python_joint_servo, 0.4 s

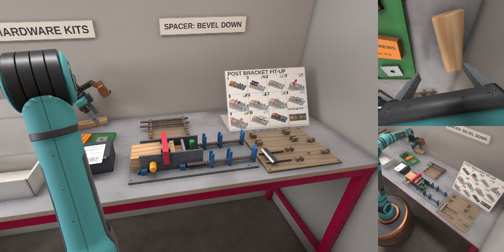R joints -72 16 92 -25 75 101, 376 672 56, 37 -15 -92, 38 93 0, 104. Camera 40 -315 510, 62 62 -49, 70 -72 -2
arm.servo_j([-1.254, 0.271, 1.614, -0.429, 1.304, 1.765])
arm.gripper.move(0.104)

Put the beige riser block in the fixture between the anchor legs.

arm.servo_j([-1.275, 0.297, 1.611, -0.350, 1.275, 1.772])
